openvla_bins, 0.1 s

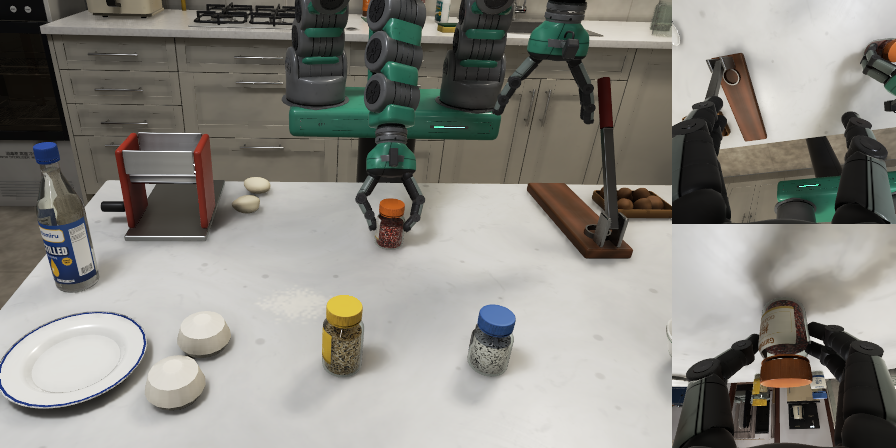R 101 -2 980, -2 100 -4, 100 2 3, 46, tips 0 -32 145, 12 32 146, -12 30 146. L 361 -198 917, -3 88 48, -99 -11 13, 126, tips 0 75 145, 12 -74 147, -12 -74 147. Camera 510, 3 -88 -48

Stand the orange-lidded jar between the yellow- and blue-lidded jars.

128 122 124 128 128 128 64 128 128 128 128 128 128 128 128 128 128 128 128 128 128 128 255 128 128 128 128 128 128 128 128 128
